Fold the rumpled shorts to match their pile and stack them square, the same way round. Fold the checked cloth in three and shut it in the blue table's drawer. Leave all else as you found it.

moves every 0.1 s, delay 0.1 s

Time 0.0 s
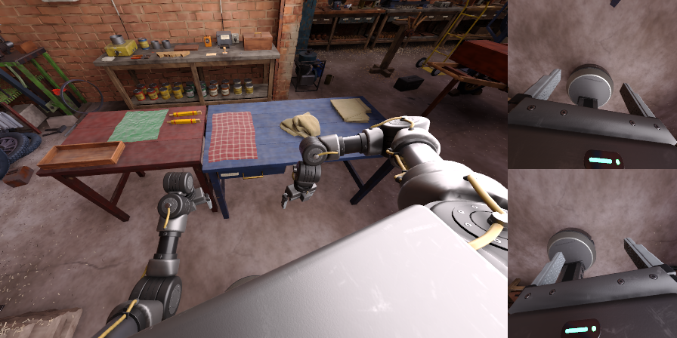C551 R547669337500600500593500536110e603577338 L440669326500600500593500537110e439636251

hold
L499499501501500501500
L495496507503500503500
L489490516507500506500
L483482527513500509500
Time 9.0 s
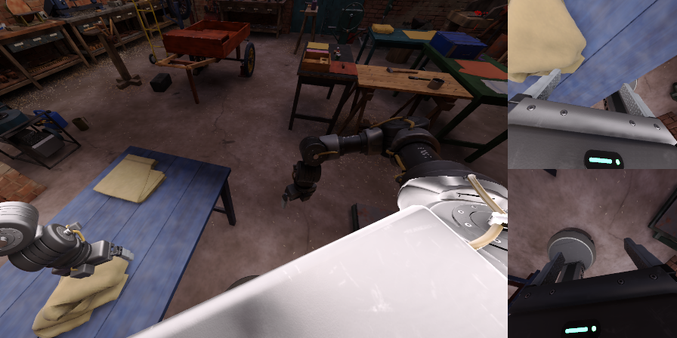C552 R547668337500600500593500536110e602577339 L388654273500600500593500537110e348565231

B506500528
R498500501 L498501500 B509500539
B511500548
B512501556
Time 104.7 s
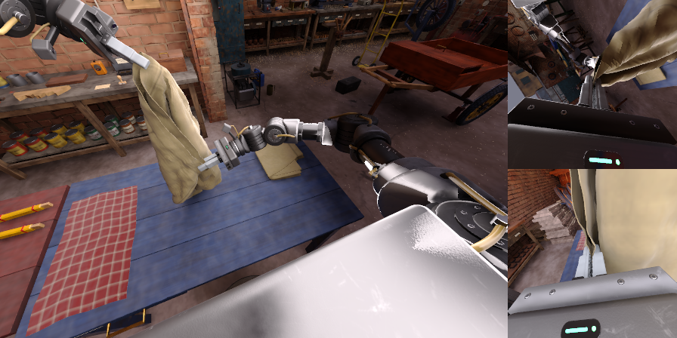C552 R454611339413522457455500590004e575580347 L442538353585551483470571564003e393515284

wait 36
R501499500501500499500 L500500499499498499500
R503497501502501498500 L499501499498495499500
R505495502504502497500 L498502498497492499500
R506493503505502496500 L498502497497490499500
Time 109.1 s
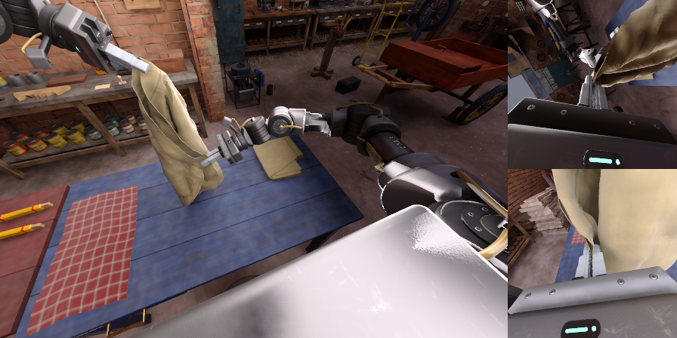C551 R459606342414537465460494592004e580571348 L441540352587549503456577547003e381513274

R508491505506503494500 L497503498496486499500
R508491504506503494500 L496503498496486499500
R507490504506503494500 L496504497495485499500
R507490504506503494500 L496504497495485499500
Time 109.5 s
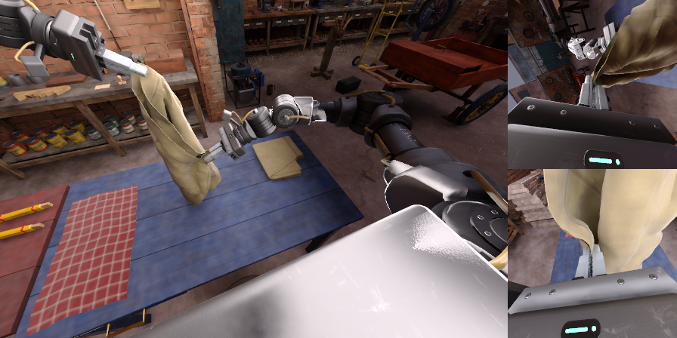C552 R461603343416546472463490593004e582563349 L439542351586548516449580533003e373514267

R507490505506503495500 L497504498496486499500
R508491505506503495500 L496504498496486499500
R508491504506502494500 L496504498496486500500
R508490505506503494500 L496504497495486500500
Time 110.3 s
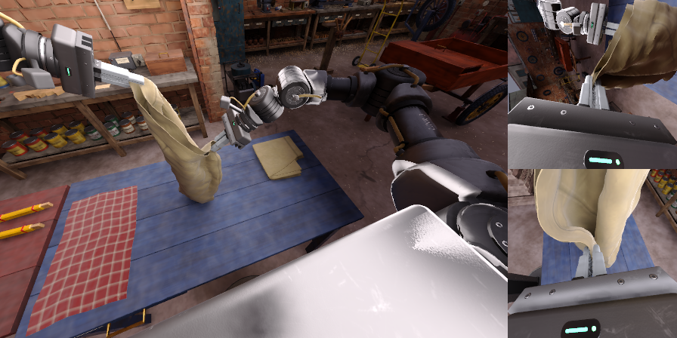C551 R468595348423563488469479593004e584548350 L436546349574551544444583500003e364515255

R508491505506503494500 L495504497496486499500
R508490505506503494500 L495504497495486500500
R508489505506503495500 L495504497495486500500
R508490504506503495500 L495505497495486499500
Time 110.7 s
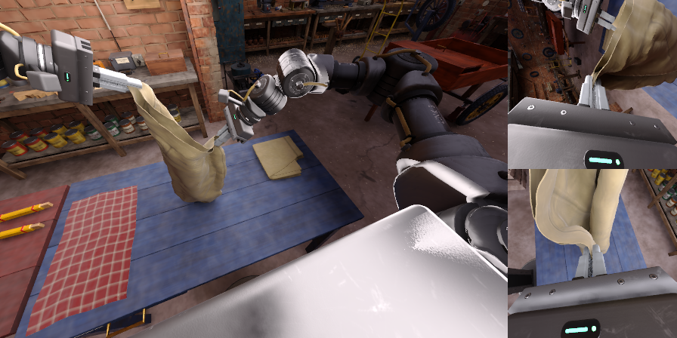C551 R472590350428570498471473592004e583541349 L434548348563554556447582481003e363513251

R509490505506503494500 L496505497496486499500
R509490505506503494500 L496504497496486500500
R508490505506503494500e496477497 L495504496495485500500
R508490504506503494500e496478497 L495504496495485499500
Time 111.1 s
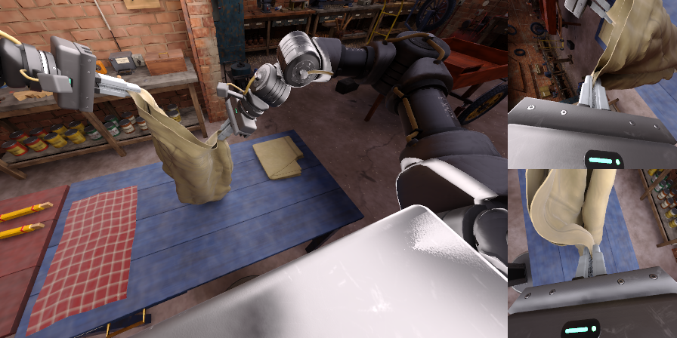C552 R475586352435576508473467590004e582533348 L431550347551557565454581465003e362511249

R509489504506503494500 L495505496496486499500
R509489505506503494500 L495505497496486499500
R508489506506503494500 L495505497495486500500
R509490505506503494500 L495505496495486500500
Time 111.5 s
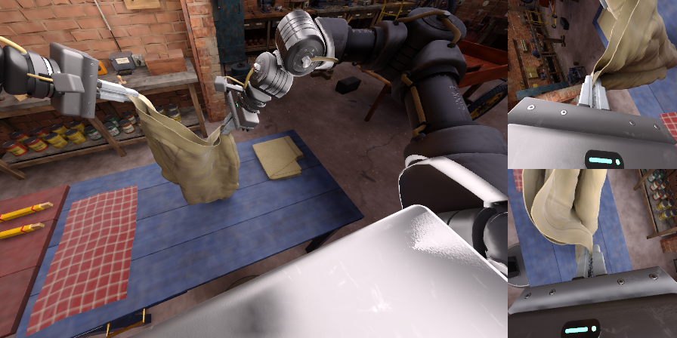C551 R479582355442580517474462589004e580526347 L429553346538561570463579451003e364508248

R509490505506503494500 L494504495495485499500
R509489505507503494500 L495505495495485499500e510486502
R509489505507504494500 L495504495496486500500e512484503
R509489504506504494500 L495505495496486500500
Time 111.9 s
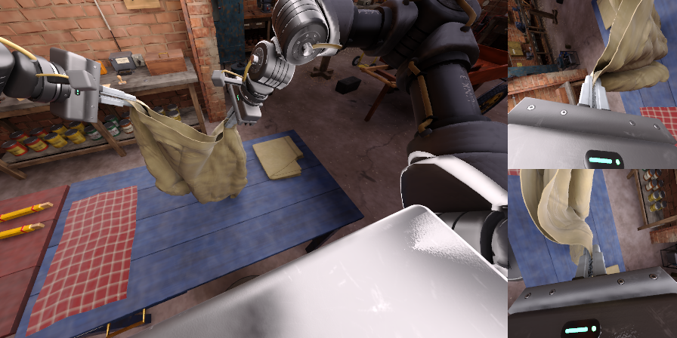C551 R482578357449582526474456586004e578518345 L427554344525565572474576441003e368502249

R509489504506503495500 L495505495495486499500
R508489505506503495500 L494505495495485499500
R509489505506503494500 L494504495495485500500
R509488505506503494500 L495504495495486500500
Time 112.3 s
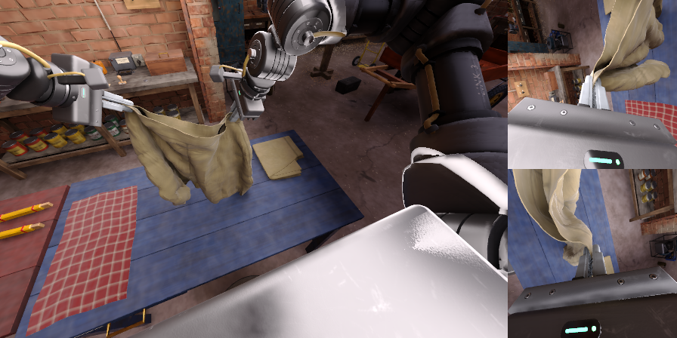C552 R485574359457583535474451583004e575512343 L425557342511569571488572432003e373497251

R509488505506503494500e492480492 L495505495495486499500
R509489505506503494500e492478490 L495505494496485499500
R509489504506503494500e492478489 L494505494496485500500
R509488504506503494500e492478488 L495505494495486500500
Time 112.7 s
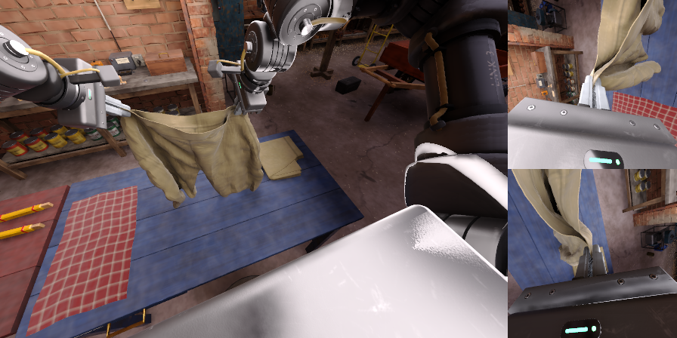C551 R489569361466583544473447580004e572504339 L423559340497574567504567426003e379492255

R509488505506503494500e491478488 L495505494495486500500
R509488505506504494500e491480488 L495505494496486499500
R508489504506503495500e492481488 L495504494496486499500
R507490503505503496500e493483488 L495504495496488500500
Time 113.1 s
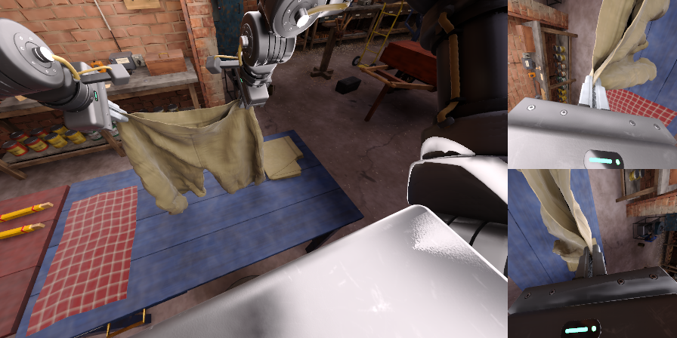C552 R493564363475581553472442576004e568495334 L420561338484579560521562424003e386489258

R506492503504502496500e494485489 L497503496497491500500
R505494502503501497500e495488491 L498502497498493500500
R502496501e497493494
hold
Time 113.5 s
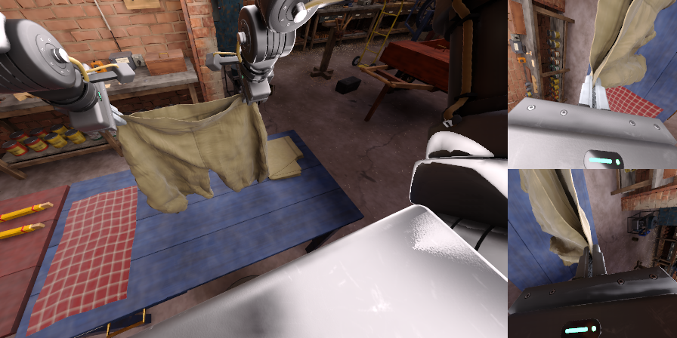C551 R494562364479580556472440575004e567490331 L419562337479580556527560425003e390487261

L500500499
hold
hold
hold
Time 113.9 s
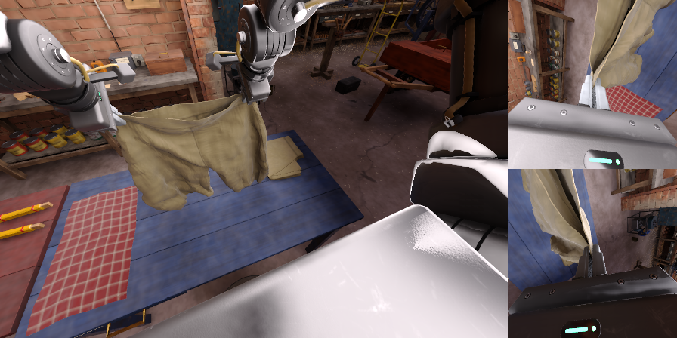C552 R494562364479580556472440575004e567490330 L419562337479580556527560425003e390487260

R501499499
hold
hold
hold
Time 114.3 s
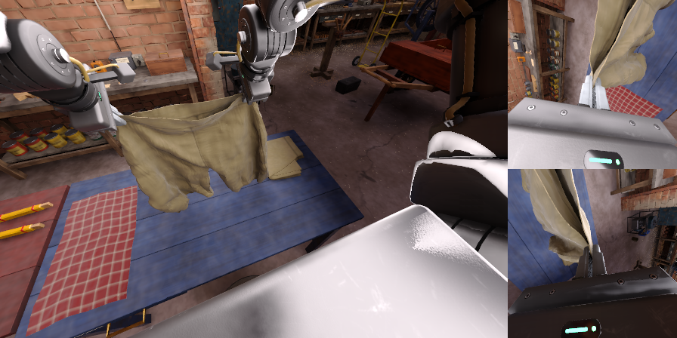C551 R495562364479580556472440575004e567490330 L419562337479580556527560425003e390487261

hold
hold
hold
hold
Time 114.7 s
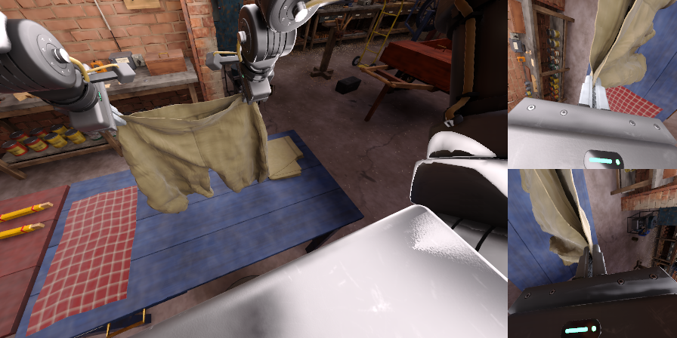C551 R495562364479580556472440575004e567490330 L419562337479580556527560425003e390487261

hold
hold
hold
hold
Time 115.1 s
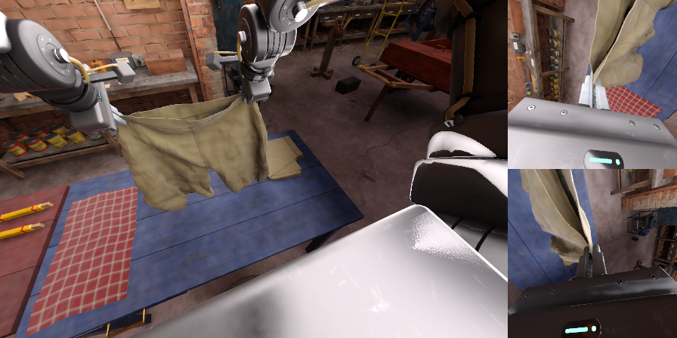C552 R495562364479580556472440575004e567490330 L419562337479580556527560425003e390487261

hold
hold
hold
hold
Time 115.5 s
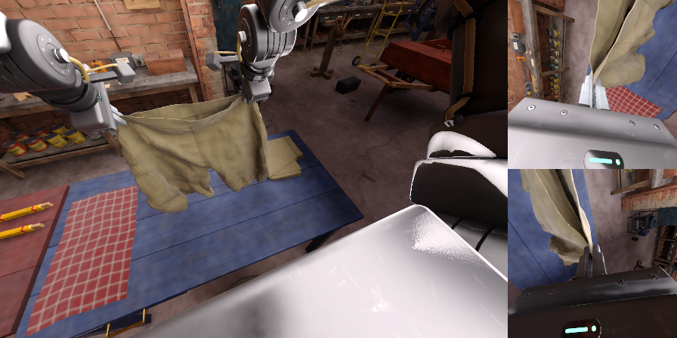C551 R495562364479580556472440575004e567490330 L419562337479580556527560425003e390487261

hold
hold
hold
hold
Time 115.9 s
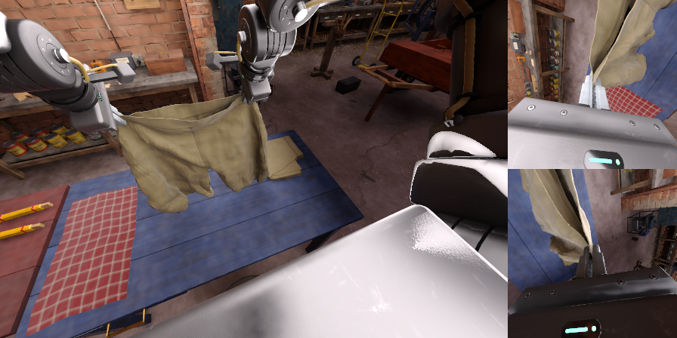C551 R495562364479580556472440575004e567490330 L419562337479580556527560425003e390487261

hold
hold
hold
hold
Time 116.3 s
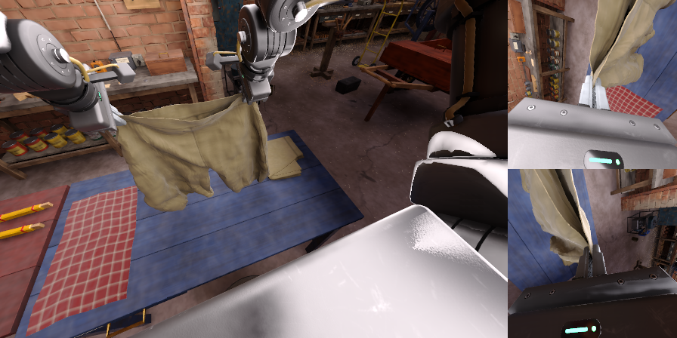C552 R495562364479580556472440575004e567490330 L419562337479580556527560425003e390487261

hold
hold
hold
hold
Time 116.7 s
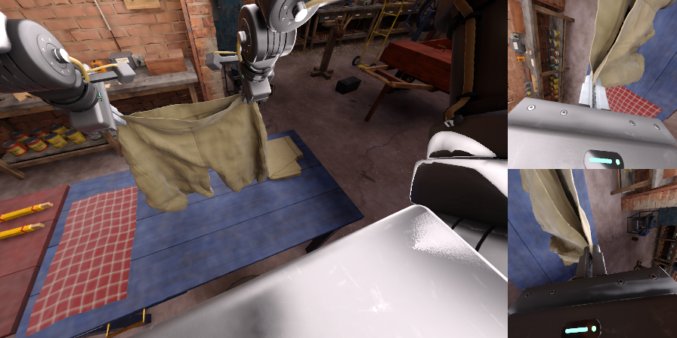C551 R495562364479580556472440575004e567490330 L419562337479580556527560425003e390487261

hold
hold
R500499500 L499499500
R496499505502501500500e495496497 L496499505
R492499511e490494496 L491500512502500501500
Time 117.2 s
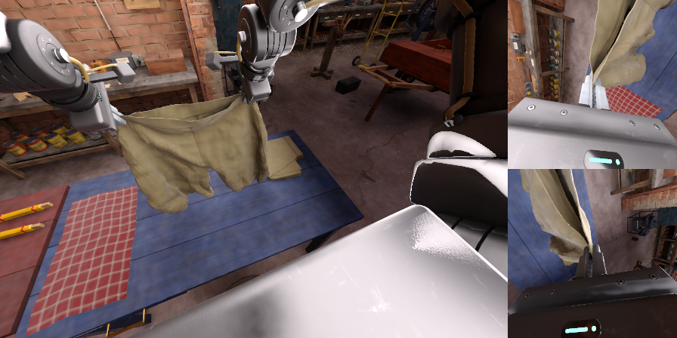C551 R494562365479580557472439574004e566490330 L419562337479580556527560425003e390488261

R486500520504500501500e488498499 L484500520503500501500
R482500526505500502500e487504505 L479501525504500501500
R479501532505500502500e484509508 L476501531506500502500
R477501534506500502500e483513510 L476502534506500502500
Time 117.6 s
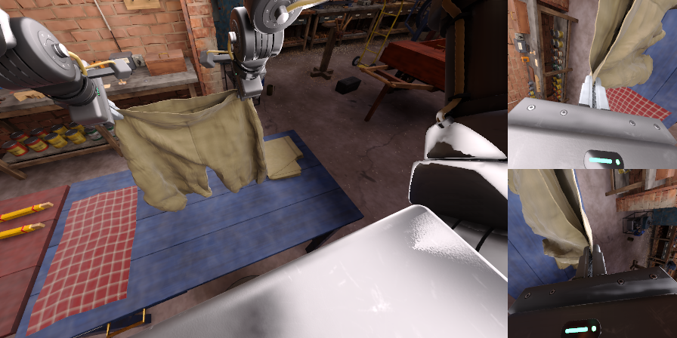C551 R487562375478576561473435571004e560491331 L411563348478576561526565428003e387492263

R477503534506500502500e483518513 L476502534506499502500
R478503534506500503500e483518513 L476502533507500503500
R479503534507500503500e484516510 L476503533507500503500
R479503534507500502500e483516508 L476504533507500502500
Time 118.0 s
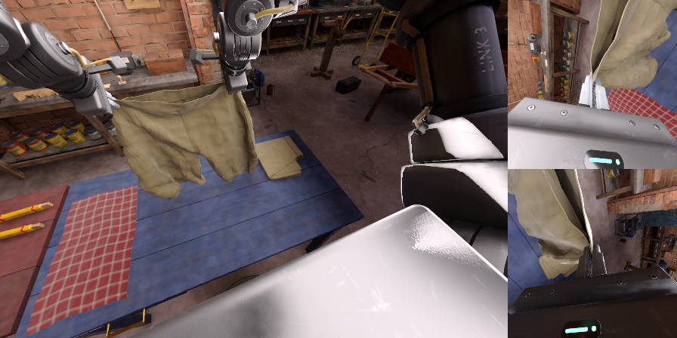C552 R478564389475570567476428565004e553498336 L401564362475570567524571434003e384499267

R479504534507499502500e482516508 L477505533506500502500
R479505534507500503500e482516508 L477505532507500502500
R480506533506500503500e482517507 L478505532507500503500
R481506533506500503500e481518506 L478506532507500503500
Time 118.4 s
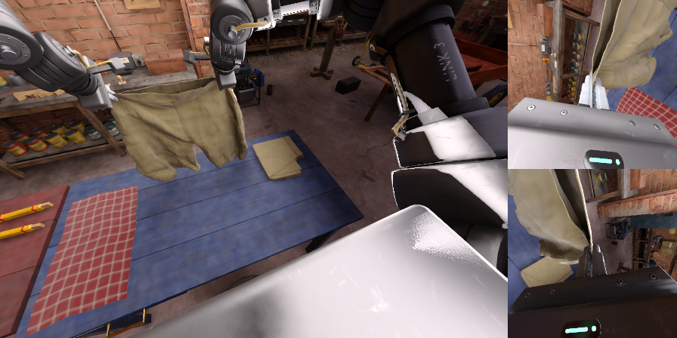C552 R469566403473563573478422559004e545505339 L391567376473563573522577440003e383506272

R481506534507500502500 L478507532506500502500
R482507535507500502500 L479507533506500502500e504518515
R483510539507500502500 L479510538507499503500e509522520
R484512543506500503500 L481512542507499503500
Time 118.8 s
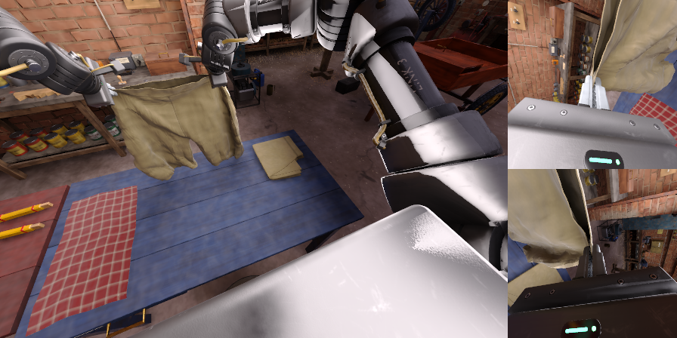C551 R461569416471557577479418553004e536514342 L383569388472558577520582446003e385514279

R486515544506500503500 L485515543507500503500e512537525
R489518540507500503500 L488517540507500502500e513539524
R493520529506500502500 L491521528506499502500
R497521515505500502500 L495522514505499502500
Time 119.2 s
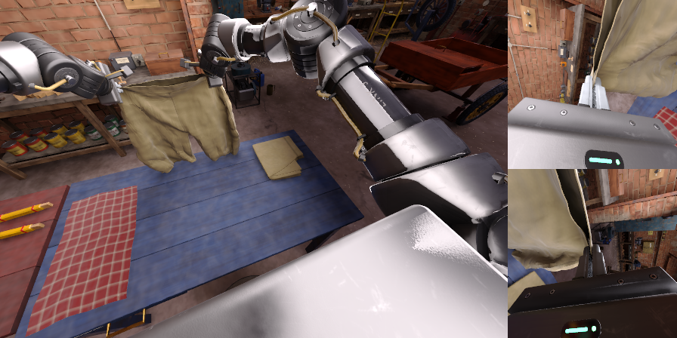C552 R455577434469549582482413545004e527527343 L377578406470549582517587454003e391529288

R504525497502501501500 L502525496502500501500
R509530481499501499500 L507529481498500499500
R512531473496500498500 L510530472496500498500
R513529471495500498500 L511528469495500498500
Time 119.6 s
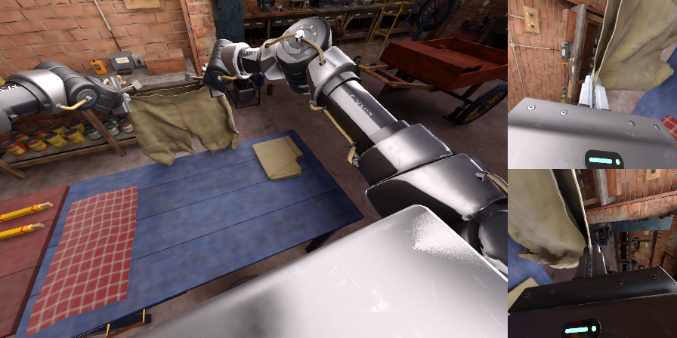C551 R457589430469549581482413546004e530532346 L379590401470550581517587453003e386534287

R513526469494500498500 L511526468494500498500e486497490
R514524467494500498500 L512524466494499498500e488495490
R515521466494501498500 L513521465494499498500e488495489
R515521465494501498500 L513520463494500498500e487497489
